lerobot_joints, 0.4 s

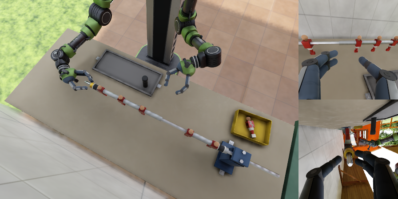R joints 12 22 65 -89 63 -3, 653 -102 129, -3 100 0, -100 -3 0, 32, tips 0 -25 146, 12 24 147, -12 23 146. L joints 42 -9 125 79 -101 37, 498 312 179, 92 -19 -34, -20 -98 0, 51, tips 0 35 145, 12 -34 147, -12 -34 147. Torso joints 574. Base. Camera 838 361 889, -31 -16 -94, -45 89 -1
{"right_j1.pos": 11.9, "right_j2.pos": 22.3, "right_j3.pos": 65.1, "right_j4.pos": -88.6, "right_j5.pos": 63.5, "right_j6.pos": -3.1, "right_grip.pos": 25, "right_thumb_x.pos": 0.0, "right_thumb_y.pos": -24.7, "right_thumb_z.pos": 145.8, "right_index_x.pos": 11.5, "right_index_y.pos": 24.5, "right_index_z.pos": 146.9, "right_middle_x.pos": -11.5, "right_middle_y.pos": 23.3, "right_middle_z.pos": 146.2, "left_j1.pos": 42.0, "left_j2.pos": -9.2, "left_j3.pos": 125.2, "left_j4.pos": 78.5, "left_j5.pos": -101.1, "left_j6.pos": 37.2, "left_grip.pos": 41, "left_thumb_x.pos": 0.0, "left_thumb_y.pos": 34.7, "left_thumb_z.pos": 145.4, "left_index_x.pos": 11.5, "left_index_y.pos": -33.6, "left_index_z.pos": 147.1, "left_middle_x.pos": -11.5, "left_middle_y.pos": -33.6, "left_middle_z.pos": 146.6, "t1.pos": 573.9, "forward.pos": 0.0, "left.pos": 0.0, "turn_left.pos": 0.0}

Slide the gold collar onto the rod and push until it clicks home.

{"right_j1.pos": 11.8, "right_j2.pos": 19.2, "right_j3.pos": 69.2, "right_j4.pos": -99.4, "right_j5.pos": 61.4, "right_j6.pos": 27.8, "right_grip.pos": 12, "right_thumb_x.pos": 0.0, "right_thumb_y.pos": -15.6, "right_thumb_z.pos": 145.8, "right_index_x.pos": 11.5, "right_index_y.pos": 14.6, "right_index_z.pos": 147.0, "right_middle_x.pos": -11.5, "right_middle_y.pos": 15.1, "right_middle_z.pos": 147.0, "left_j1.pos": 42.0, "left_j2.pos": -9.2, "left_j3.pos": 125.3, "left_j4.pos": 78.5, "left_j5.pos": -101.1, "left_j6.pos": 37.2, "left_grip.pos": 41, "left_thumb_x.pos": 0.0, "left_thumb_y.pos": 34.7, "left_thumb_z.pos": 145.2, "left_index_x.pos": 11.5, "left_index_y.pos": -34.3, "left_index_z.pos": 147.0, "left_middle_x.pos": -11.5, "left_middle_y.pos": -33.6, "left_middle_z.pos": 146.5, "t1.pos": 573.9, "forward.pos": 0.0, "left.pos": 0.0, "turn_left.pos": 0.0}
